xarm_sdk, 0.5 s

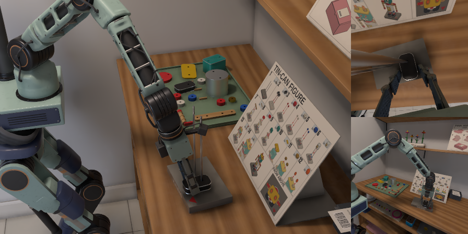R 439 -418 54, 25 4 -97, 13 -99 0, 58. Base. Camera 222 -1551 1012, 14 83 -54, 98 -18 -4
arm.set_servo_cartesian([439.0, -418.1, 54.1, -179.7, -14.6, 7.6])
arm.set_gripper_position(357)
base.move(0.0, 0.0, 0.0)

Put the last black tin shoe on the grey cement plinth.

arm.set_servo_cartesian([434.1, -417.8, 71.9, -179.8, -14.5, 7.6])
arm.set_gripper_position(375)
base.move(-0.2, 0.1, 0.0)
